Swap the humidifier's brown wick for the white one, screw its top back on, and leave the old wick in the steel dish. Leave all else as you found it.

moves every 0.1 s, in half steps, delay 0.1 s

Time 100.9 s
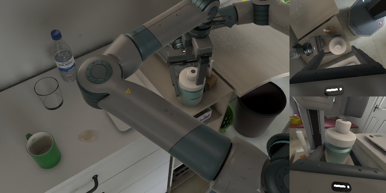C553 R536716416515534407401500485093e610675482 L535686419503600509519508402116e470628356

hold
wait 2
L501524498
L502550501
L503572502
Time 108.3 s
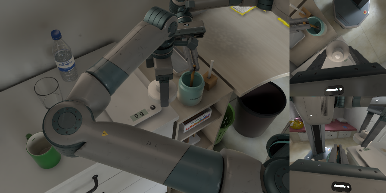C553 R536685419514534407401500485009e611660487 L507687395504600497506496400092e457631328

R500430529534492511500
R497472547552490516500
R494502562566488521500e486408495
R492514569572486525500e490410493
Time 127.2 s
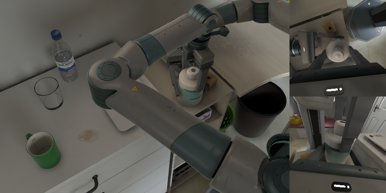C553 R536716416515534407401500484093e609672483 L535704421500600500541500409092e474637363

L499500497500532500500
L499500497500566500500
L499500497500602500500e498506499
L499500497500620500500
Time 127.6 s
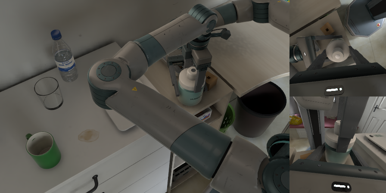C553 R536716416515534407401500484093e609672483 L535704421500600500518500402092e474637363

L499500497500630500500
L501500498500634500500
L501500498500634500500
L501500498500634500500
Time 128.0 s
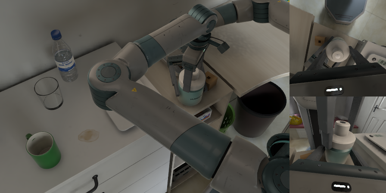C553 R536716416515534407401500484093e609672483 L535704421500600500444500417092e474638363

L501500498500634500500e498508499
L501502498500634500500
L501502498500634500500
L501502498500636500500
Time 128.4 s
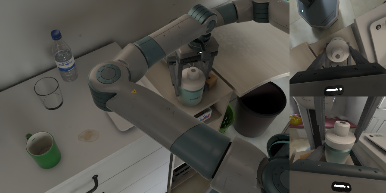C553 R536716416515534407401500484093e609672483 L535704421500600500401500484092e474639363

R501498498500500500500 L501502498500636500500
L501502498500634500500e498508499
L501502498500634500500
L501502498500634500500
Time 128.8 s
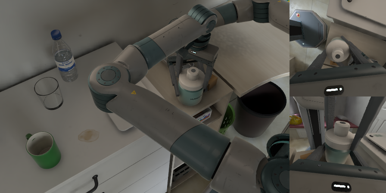C553 R536716416515534407401500485093e609672483 L535704421500600500421500561092e474641363

L501502498500634500500
L501502498500634500500
L502502497500636500500
L502502497500636500500e500506500
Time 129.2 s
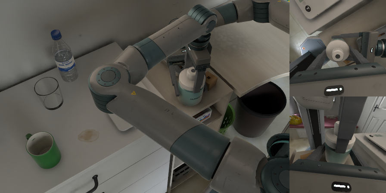C553 R536716416514534407401500485093e609672483 L535704421500600500490500599092e474642363

L502502497500634500500
L502502497500634500500
L502502497500634500500
L502502497500636500500
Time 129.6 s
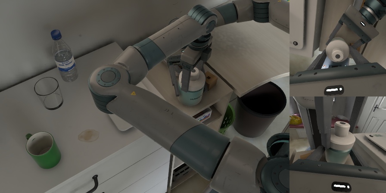C553 R536716416514534407401500485093e609672483 L535705421500600500565500576092e474642364

L502502497500636500500
L502502497500634500500e497504501
L501502496500634500500
L501502496500632500500
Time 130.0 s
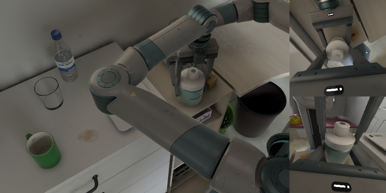C553 R536716416514534407401500485093e609672483 L535705421500600500600500504092e474643364

L501502496500618500500
L501502496500596500500
L501502496500562500500
hold
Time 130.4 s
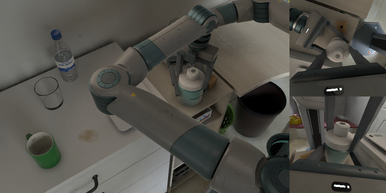C553 R536716416514534407401500485093e609672483 L535705421500600500580500441092e474644364

hold
hold
hold
L499498497
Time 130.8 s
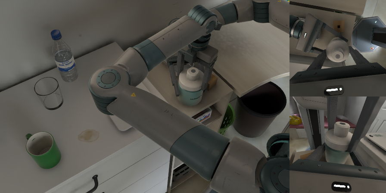C553 R536716416514534407401500485093e609672483 L535705421500600500575500434092e474644364

hold
hold
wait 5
L499498497500500500512
hold
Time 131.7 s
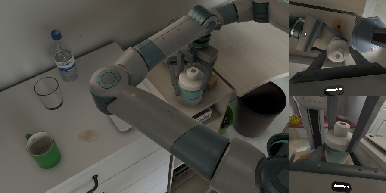C553 R536716416514534407401500485093e609672483 L535705421500600500576500434092e474644364

hold
L501498498
L501498498500494500500
L502500497500466500500
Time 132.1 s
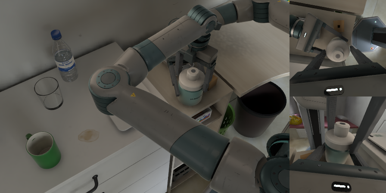C553 R536716416515534407401500485093e609672483 L535705421500600500576500435104e474644363

L502502497500436500500
L502502497500406500500
L501500498502388501500
L499498497502380501500
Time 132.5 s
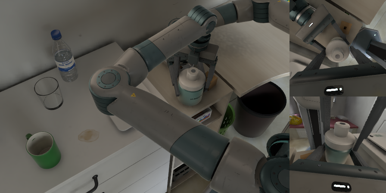C553 R536716416515534407401500484093e609672483 L535705421500600500595500470104e474644364

L499498497500376500500
L499498497500376500500e500500500
L501498498500376500500
L501498498500376500500
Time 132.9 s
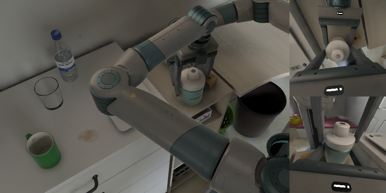C553 R536716416515534407401500485093e609672483 L535705421500600500590500543104e474645364

L501498498500376500500
L499498497500376500500e498496499
L499498497500376500500
L499498497500376500500
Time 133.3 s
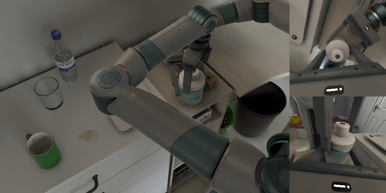C553 R536716416515534407401500484093e609672483 L535705421500600500537500593104e474644364

L501498498500376500500
L501498498500376500500
L502498497500376500500
L501498496500376500500e500498500
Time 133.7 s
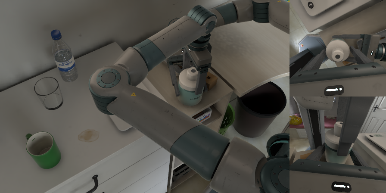C553 R536716416515534407401500485093e609672483 L535705421500600500463500593104e474644364

L499498497500376500500
L499498497500376500500
L501498498500380500500
L501498498500394500500
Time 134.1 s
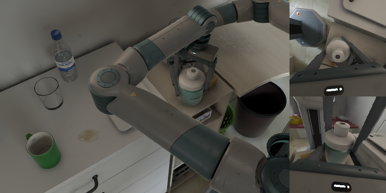C553 R536716416515534407401500484093e609672483 L535705421500600500409500542104e474643363

L501498498500414500500e502496501
L499498497500446500500
hold
hold
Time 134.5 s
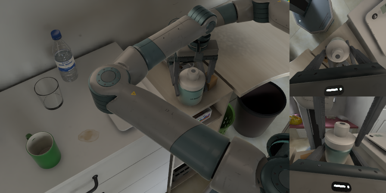C553 R536716416515534407401500485093e609672483 L535705421500600500400500496104e474642363

L502500497500500500460
L502500497500500500460
L501500498500500500460
L501500498500500500490
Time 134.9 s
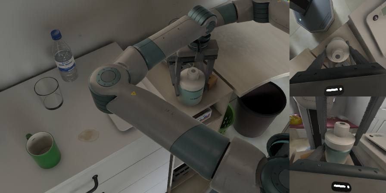C553 R536716416515534407401500485093e609672483 L535705421500600500400500494093e474642363

L501500498500508500490
L501500498500536500490
L499500497500568500500
L501500498500600500500
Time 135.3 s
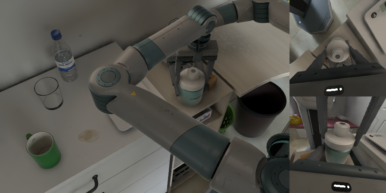C553 R536716416514534407401500485093e609672483 L535705421500600500400500506093e474642363

L501500498500620500500
L501500498500628500500
L501500498500632500500
L502500497500632500500e498502499
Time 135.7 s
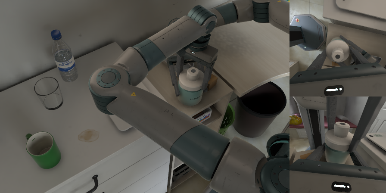C553 R536716416514534407401500485093e609672483 L535705421500600500428500569093e474643364

L502500497500632500500
L502500497500632500500
L502500497500632500500
L502500497500632500500
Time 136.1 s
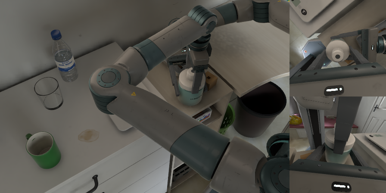C553 R536716416514534407401500485093e609672483 L535705421500600500499500600093e474643364

L502500497500632500500
L502500497500632500500
L501500496500632500500e500498500
L501500496500632500500
